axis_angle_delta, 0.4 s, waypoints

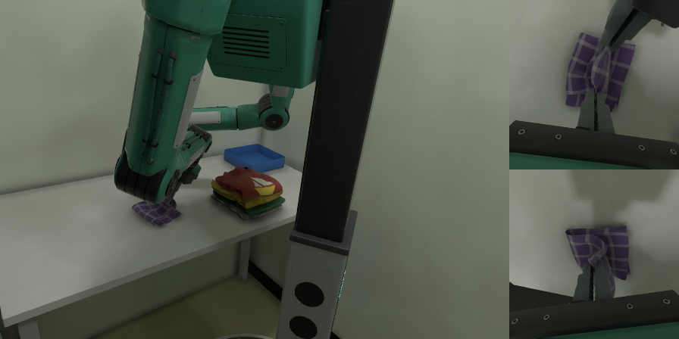R 456 -174 80, -14 42 -89, -46 -83 -32, 4. L 375 -136 81, 39 7 -92, -32 -93 -21, 2. Base. Camera -182 719 603, 29 -88 -38, -93 -35 9

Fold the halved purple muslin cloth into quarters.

right position: 0.5 1.2 2.1; rotation: -0.86 0.42 0.30 2.1; gripper: 0.6
left position: 0.4 1.3 2.2; rotation: -0.86 0.36 -0.36 1.4; gripper: 0.0
base: 0.0 0.0 0.0
